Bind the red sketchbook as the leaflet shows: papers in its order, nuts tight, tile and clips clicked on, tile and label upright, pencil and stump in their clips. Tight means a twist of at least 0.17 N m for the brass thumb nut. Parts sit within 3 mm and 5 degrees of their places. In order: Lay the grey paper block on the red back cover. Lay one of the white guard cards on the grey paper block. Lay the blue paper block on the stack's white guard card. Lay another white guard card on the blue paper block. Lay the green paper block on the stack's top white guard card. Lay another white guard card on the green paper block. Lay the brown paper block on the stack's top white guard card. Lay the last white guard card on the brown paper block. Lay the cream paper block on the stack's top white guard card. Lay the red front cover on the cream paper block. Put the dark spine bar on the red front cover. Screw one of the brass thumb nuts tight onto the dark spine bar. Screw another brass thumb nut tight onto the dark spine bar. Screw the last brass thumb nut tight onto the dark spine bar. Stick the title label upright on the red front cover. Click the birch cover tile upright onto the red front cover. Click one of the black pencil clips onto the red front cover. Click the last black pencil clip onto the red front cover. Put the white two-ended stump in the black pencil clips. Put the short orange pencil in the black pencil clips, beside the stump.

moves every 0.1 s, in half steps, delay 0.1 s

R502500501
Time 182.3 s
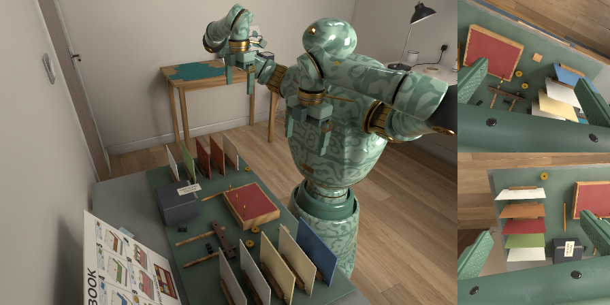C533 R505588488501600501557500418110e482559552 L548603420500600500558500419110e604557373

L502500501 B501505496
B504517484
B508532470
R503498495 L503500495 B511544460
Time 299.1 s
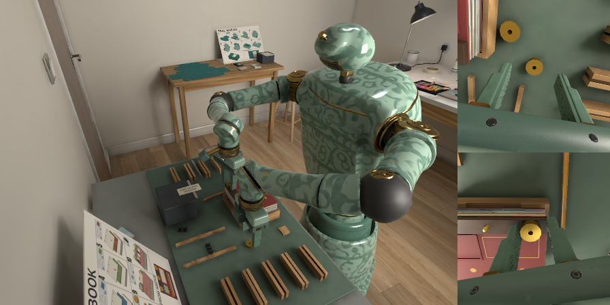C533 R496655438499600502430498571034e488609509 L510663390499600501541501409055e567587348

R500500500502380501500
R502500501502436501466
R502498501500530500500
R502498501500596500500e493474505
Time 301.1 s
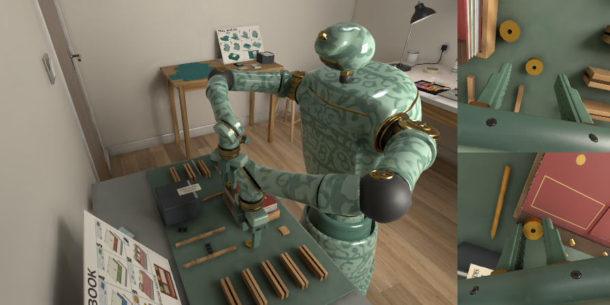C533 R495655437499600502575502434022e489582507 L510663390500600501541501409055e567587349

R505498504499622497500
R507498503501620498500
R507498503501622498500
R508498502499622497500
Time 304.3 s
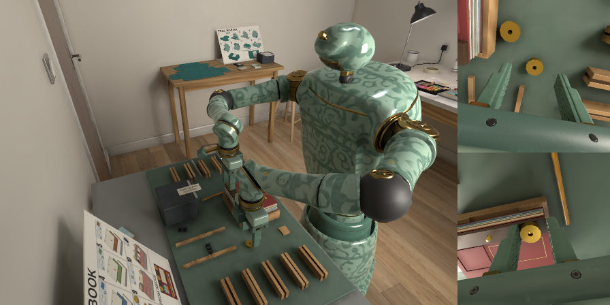C533 R495655438499600502447498585034e488607509 L510663390499600501541501409055e567587348

R501500503500382500500
R499500502502382501500
R500500500502434501466
R502500501500530500500e499496502
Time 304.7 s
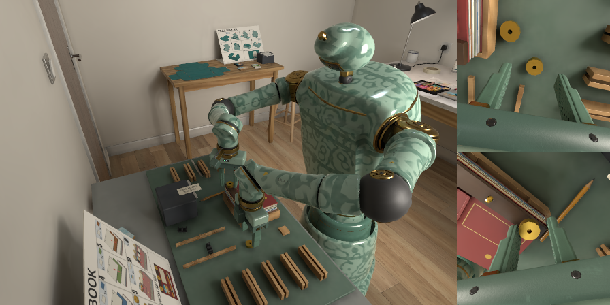C533 R496655438499600502401499516033e490616508 L510663390499600501541501409055e567587348

R502498501497596501500
R497498501499618502500
R496498500500624500500
R495498502500624500500
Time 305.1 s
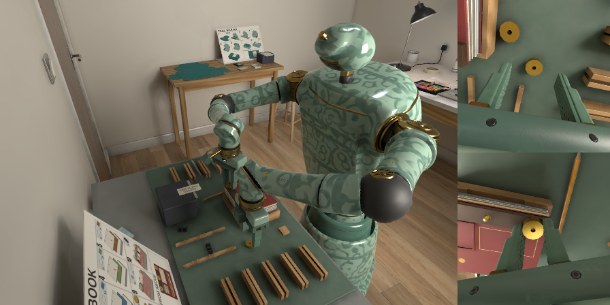C533 R496655438500600502432498574024e489612508 L510663390499600501541501409055e567587348

R495498502499622502500e496464505
R494498504499622502500
R494498504499622502500
R494498504499622502500
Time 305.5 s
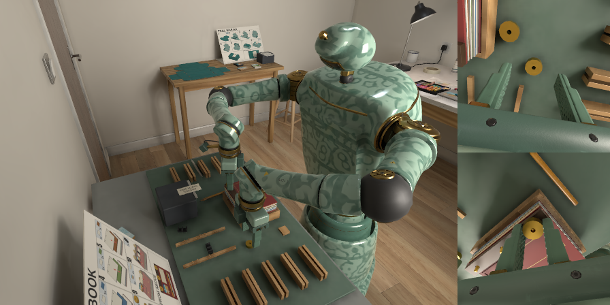C533 R496655437500600501527499596024e487602509 L510663390499600501542501409055e567587348

R496498505502622501500
R495498506502622501500
R497498507500622500500
R497498507500620500500
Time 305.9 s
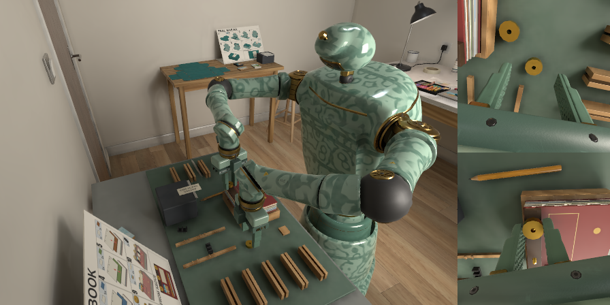C533 R496655437499600501587500549024e487595509 L510663389499600501541501409055e567587348

R499498506502622501500
R501498507503624499500
R501498507501622498500
R502498505500620500500
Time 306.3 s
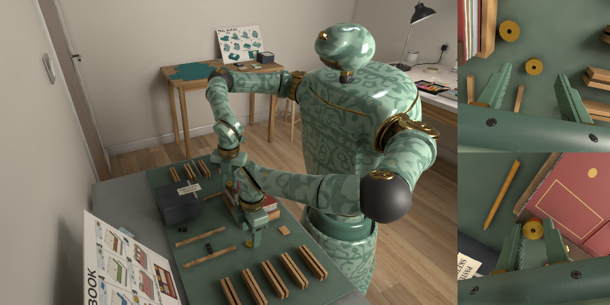C533 R495655437499600501588501452024e488585508 L510663390500600501541501409055e567587348

R502498505500620500500
R505498504501622498500
R505498504501622498500
R502498501500622500500
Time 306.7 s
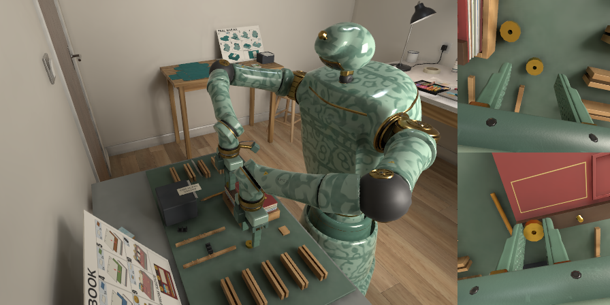C533 R496655438499600502518502402022e491576505 L510663390499600501541501409055e567587349

R500498500500620500500
R500498500500620500500
R499498502500594500500
R501498503500548500500
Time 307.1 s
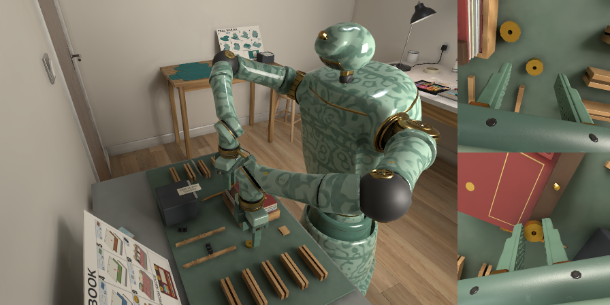C533 R496655438499600502445502416022e493569503 L510663390499600501541501409055e567587349

R502498501500486500500
hold
hold
hold
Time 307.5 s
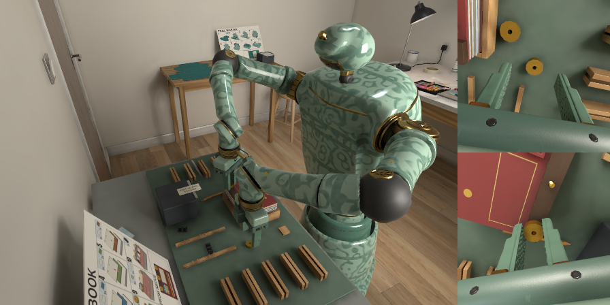C533 R496655438499600502445502417022e494568502 L510663390499600501541501409055e567587349

hold
R502500501500510500500
R502500501500518500500
R502500501500514500500
R500500500500508500500
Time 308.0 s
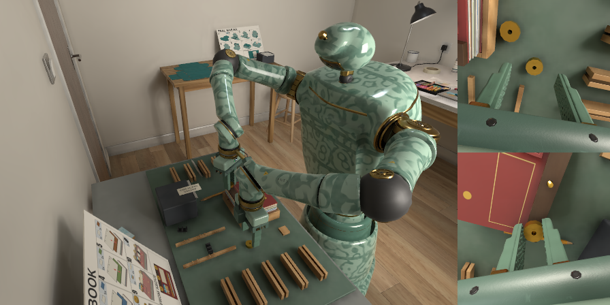C533 R496655438499600502440501420022e494568502 L510663390499600501541501409055e567587348

hold
hold
R502498501500500500512 L500516500500500500482
R502498501500498500500 L500534500
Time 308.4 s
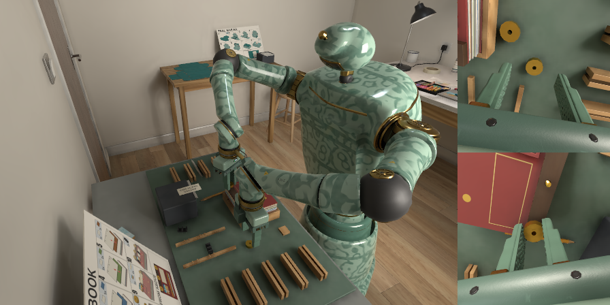C533 R496655438499600502438501421025e494568502 L510663390499600501541501409055e567588349

R500488500 L499540497
R500478500500494500521 L499534497
R499476506500472500500 L500520500499500502500
R498478513500444500500 L502506501499500502463
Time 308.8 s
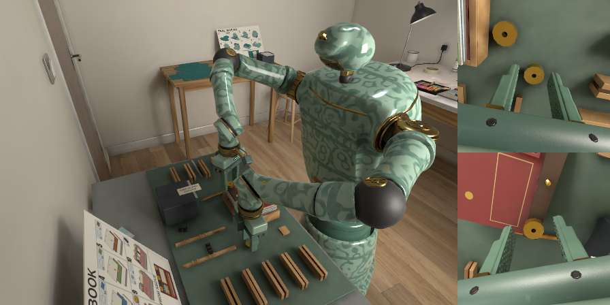C533 R496653438499600502440502420055e495567503 L510671389500600501541501409037e566592349

R496480518500422500500
R495482520500408500500
R492486521500404500500
R492490521501402503500 L502496501
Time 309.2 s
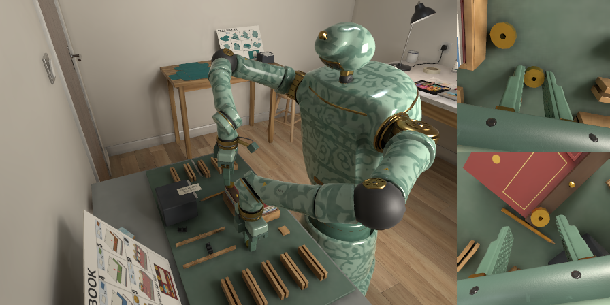C533 R494648442500600502500502400055e491571511 L510672389499600500541501409024e566593349

R494494522501402503500 L501480507500498500500
R495498520502404501500 L499460511500494500500
R494500522500402500500 L498436519500490500500
R494500522500402500500 L499420526500488500500
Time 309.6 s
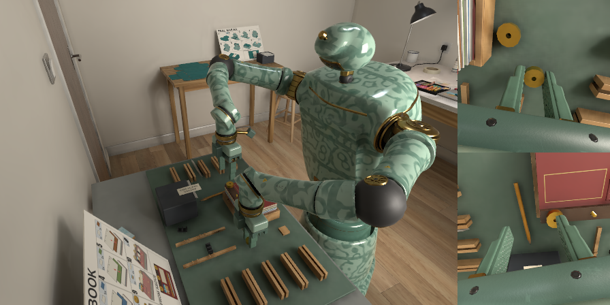C533 R493648446499600502567502426055e489579517 L510666391499600500544501410024e566587349

R494498522502402501500 L497416539499482497500
R495498520502402501500 L493426550499476497500
R493500519502404501500 L492456563500470500500
R492500521502404501500 L492484572500466500500
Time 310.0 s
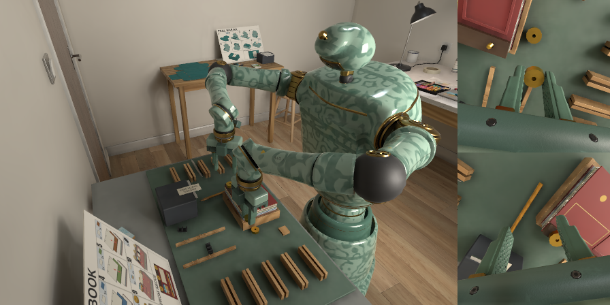C533 R492647450499600502598501482055e488584521 L509651398499600500555500417024e564578354

R494500522500404500500 L494498559500470500500
R495500520500402500500 L495498542502480501500
R495498520501402503500 L498498521502490501500
R495498520501402503500
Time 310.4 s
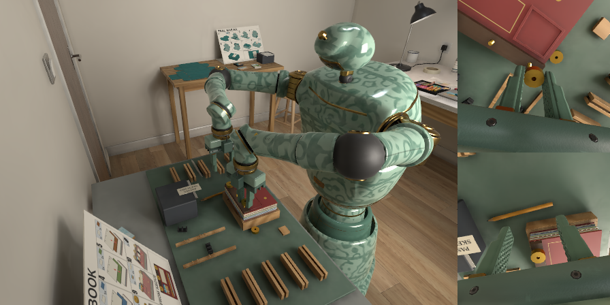C533 R490648454500600502585499553055e487591526 L507649411499600500572500430024e558574362

R494500522502402501500
R494500522502402501500
R493500519500402500500
R495500520500402500500
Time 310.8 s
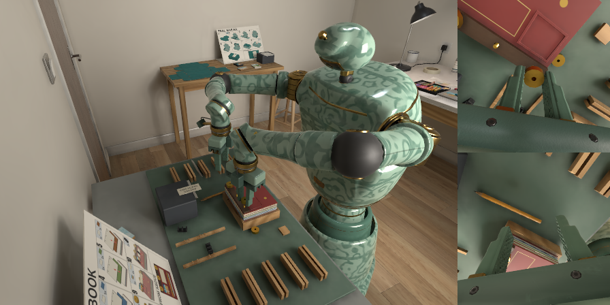C533 R489648458499600502527499596055e487597530 L507649412499600500572501431024e557573362

R494500522502404501500
R494500522502404501500e505534513
R495498520502402501500e506536512
R495500520502402501500
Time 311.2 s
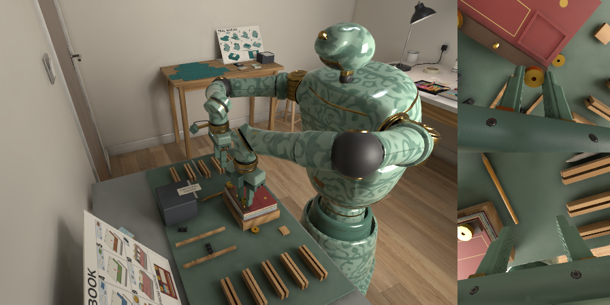C533 R487648463500600502455498589055e488604534 L507649412499600500572501431024e557573362

R494500522502404501500
R495502520500406500500
R495506520500410500500
R496510518502414501500
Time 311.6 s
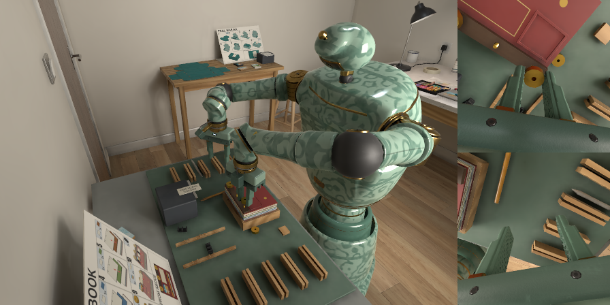C533 R486648467500600502407499536055e490611537 L507649412499600500572501431024e557573362

R496512518502418501500
R495512515502426501500e508522511
R497510512502442501500
R498506508500458500500
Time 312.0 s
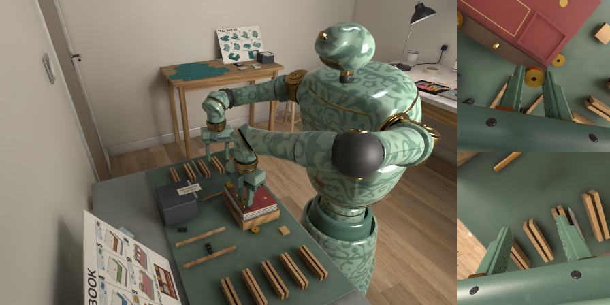C533 R485651471499600502404500471055e492617539 L507649412499600500572501431024e557573362

R500502504500478500500
hold
hold
L497510501500498500500
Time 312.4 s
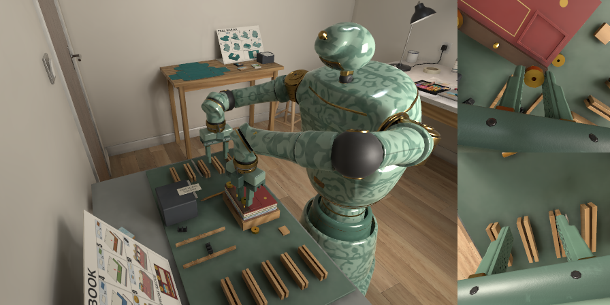C533 R484651472500600502410500457055e493619539 L507649412499600500572501431024e557573362

R500500500500500500500 L496518500
L497516501
L499508502
L500504500
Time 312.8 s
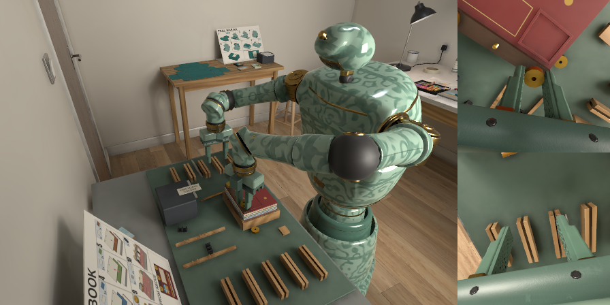C533 R484652472500600502410500457055e493619539 L506652412499600500573501432024e556575363

L501506498
hold
L500502500
R502498501
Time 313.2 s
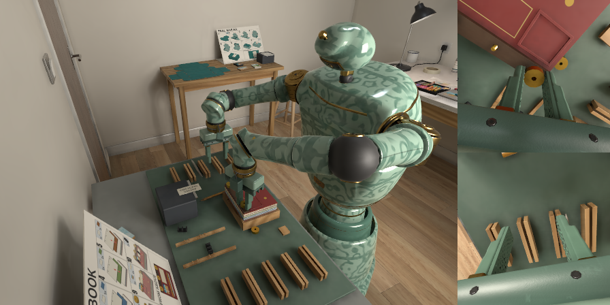C533 R484652472500600502410500457055e493619539 L507653412500600501573501432024e556576363

hold
L500500500
L500502500
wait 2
L500502500500526500500
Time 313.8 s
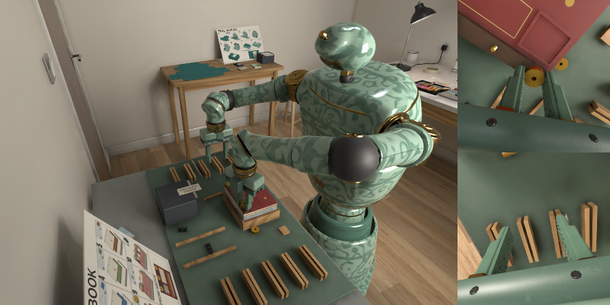C533 R485651472500600502410500457055e493619539 L507653412499600500573501432024e556576363

L500502500499572502500
L499500502499602502500
L499500502498612499500
L500500500498616499500
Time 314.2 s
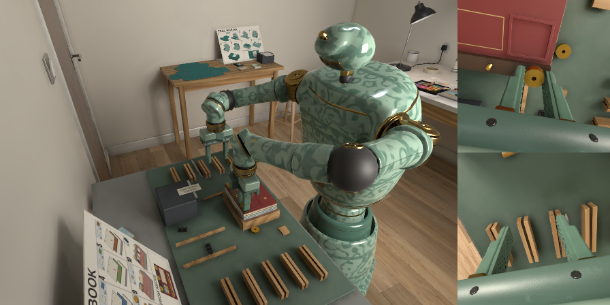C533 R484651472500600502410500457055e493619539 L507653412499600500526500403024e556580361

L500500500499616502500
L500500500499614502500
L500500500500614500500
L500500500500614500500
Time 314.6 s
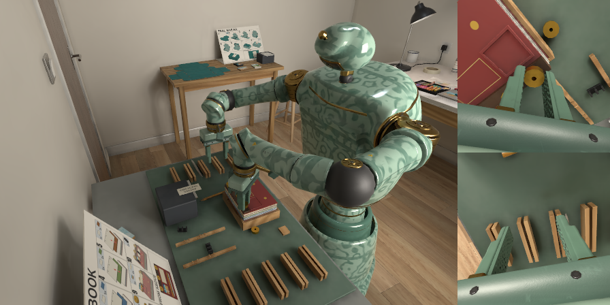C533 R484651472500600502410500457055e493619539 L507653412499600500443500418024e556588359

L500500500499614502500
L501500498499614502500
L501500498499614502500
L499500497499614502500
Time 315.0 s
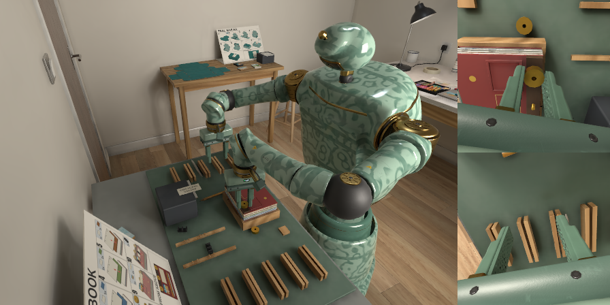C533 R484651472500600502410500457055e493619539 L507653412500600500400500499024e556598358

L499500497499614502500
L499500497499614502500
L499500497499614502500
L499500497499616502500e501544507
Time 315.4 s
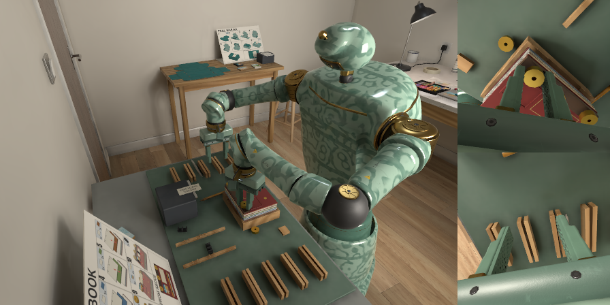C533 R484651472500600502410500457055e493619539 L507653412500600500434500575024e557605359

L497500496499614502500
L496500498499612502500
L496500498499614502500
L496500498499614502500
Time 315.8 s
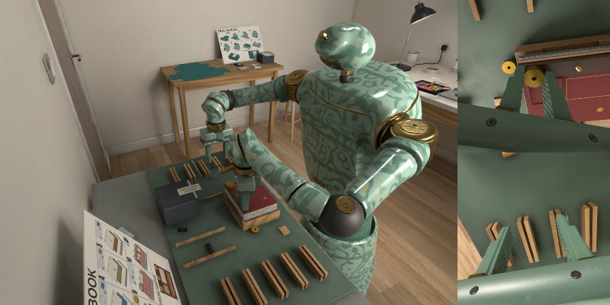C533 R485651472500600502410500457055e493619539 L507653412500600500514500599024e557613361

L496500498499614502500e502542514
L496500498499614502500
L496500498499614502500e502524510
L496500498499588502500
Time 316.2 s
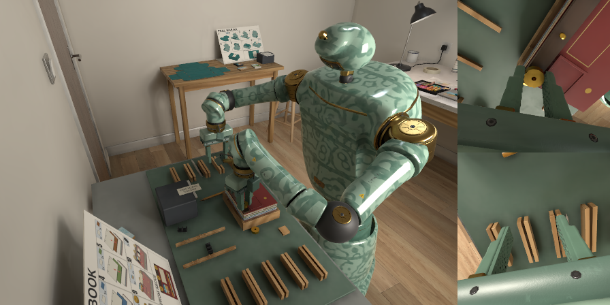C533 R485651472500600502410500457055e493619539 L507653412500600500584500554023e557620363

L496500498499544502500
hold
hold
L498500499499490502511
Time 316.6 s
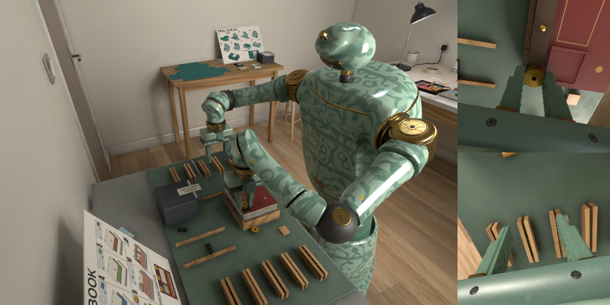C533 R485651472500600502410500457055e493619539 L507653412500600500593499537023e557621364

L497500501499448502500
L499498502499404502500
L504496502501384503500
L504496502502380501500e501466485
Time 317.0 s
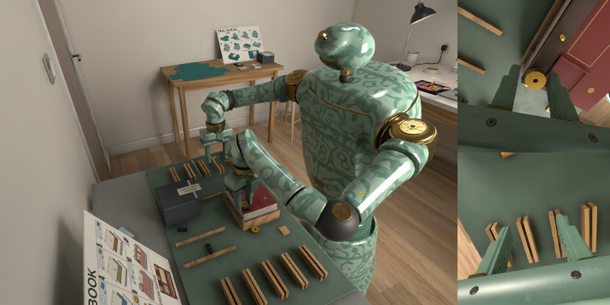C533 R484652472500600502410500457055e493619539 L507653412500600500566501575034e556617362

L502498501502380501500
L500500500500382500500
L502498501500382500500
L502498501502382501500
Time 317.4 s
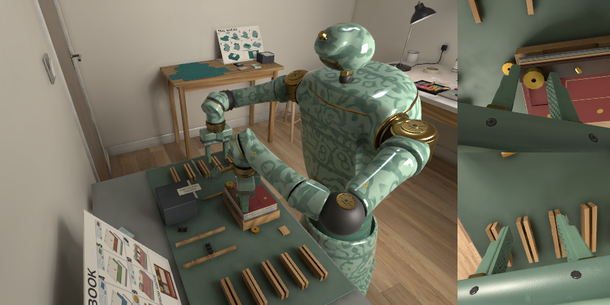C533 R484651472500600502410500457055e492619539 L507653412499600500472500596034e556607359

L502498501502380501500
L500498500503380499500e499468497
L500498500501380498500
L502500501500380500500
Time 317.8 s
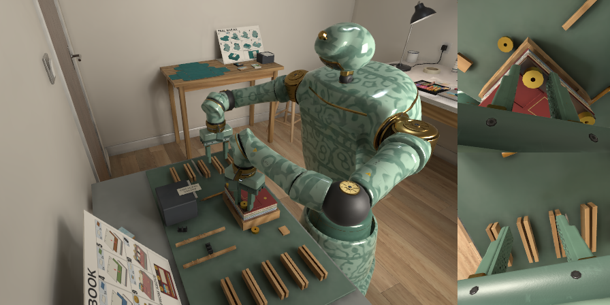C533 R484651472500600502410500457055e492619539 L507653412499600500412499547034e556601358

L502498501500382500500
L502498501500382500500
L502498501502380501500
L502498501502382501500
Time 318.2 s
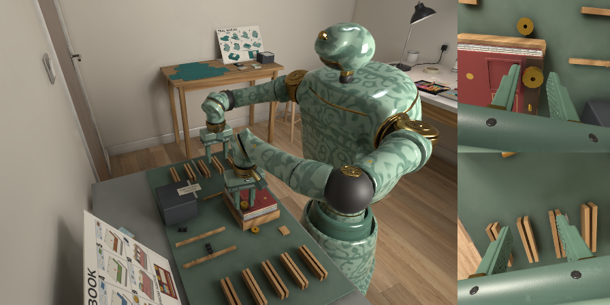C533 R484652472500600502410500457055e492619539 L507653412499600500413499451034e556590359

L503498499501382498500
L502498501501380498500
L502498501500382500500
L502498501500382500500
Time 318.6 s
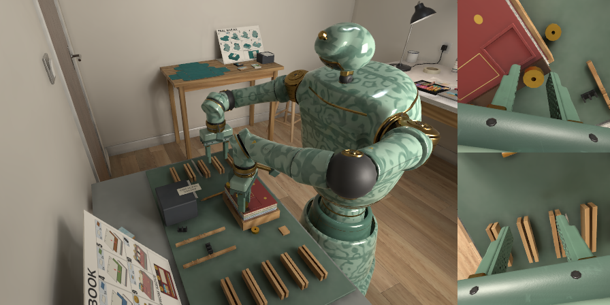C533 R484652472500600502410500457055e492619539 L507653412500600500484500401034e556581361

L502500501500380500500
L500500500502382501500
L500498500502382501500
L502498501500398500466
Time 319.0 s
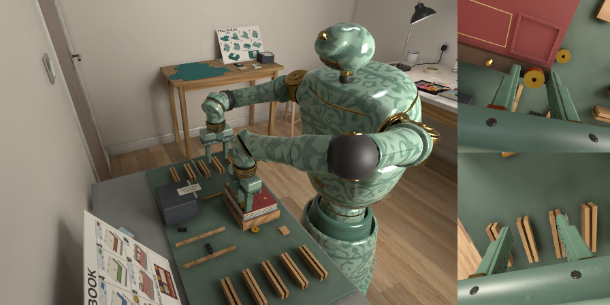C533 R484652472500600502410500457055e492619539 L507653412499600500558501419034e556575363

L502498501500480500500
L502498501500570500500
L500498500500612500500
L500498500500620500500
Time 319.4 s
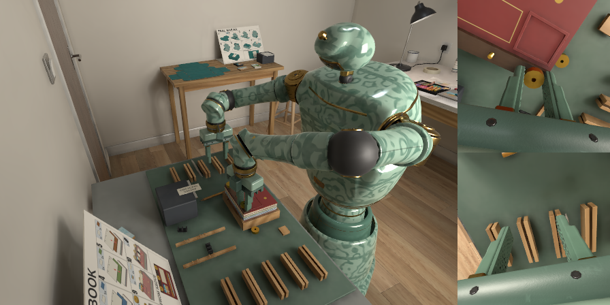C533 R484652472500600502410500457055e492619539 L507653412500600500545500411024e556576363

L500498500500620500500
L500498500500620500500
L500498500500620500500
L500498500500620500500
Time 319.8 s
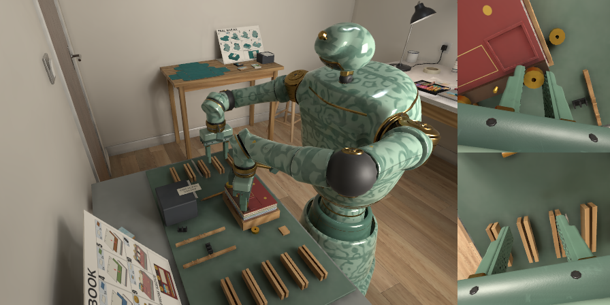C533 R484651472500600502410500457055e492619539 L507653412500600500457500410024e556585360

L500498500500618500500
L500498500500618500500
L500498500500618500500
L500498500500620500500
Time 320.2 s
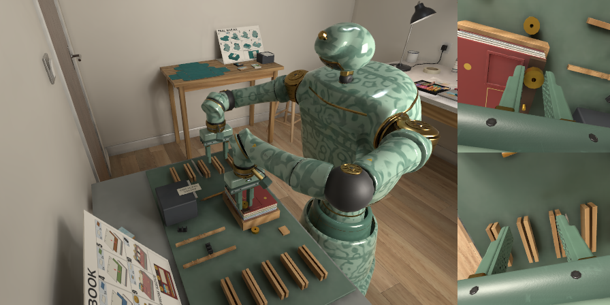C533 R484651472500600502410500457055e492619539 L507653412500600500403500477024e556593358

L500498500499618502500
L500500500501618503500
L500500500500620500500
L500498500500618500500
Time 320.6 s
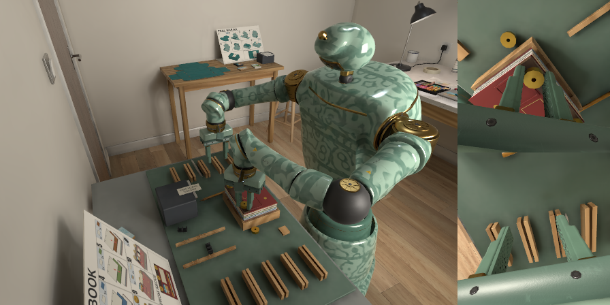C533 R484651472500600502410500457055e492619539 L507653412500600500415500552024e556599358

L499498502499618502500
L500498500499620502500e501542507
L500498500500618500500
L500498500500618500500
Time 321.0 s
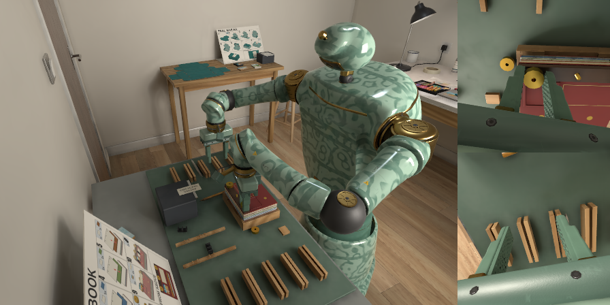C533 R484651472500600502410500457055e493619539 L507653412500600500498500600024e557610360

L500498500499620502500
L500498500499620502500
L500498500500620500500e500544518
L498498499500610500500
